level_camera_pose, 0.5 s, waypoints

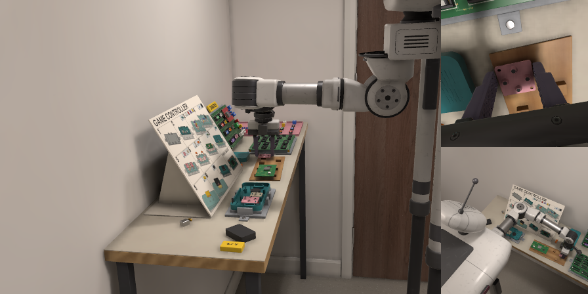R 137 457 1640, 0 100 0, 98 0 -19, 46. Base. Camera 483, -1 25 97, 100 6 0
R534614660500600500598500481046 B500500500

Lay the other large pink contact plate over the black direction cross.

R534608656500600500598500481042
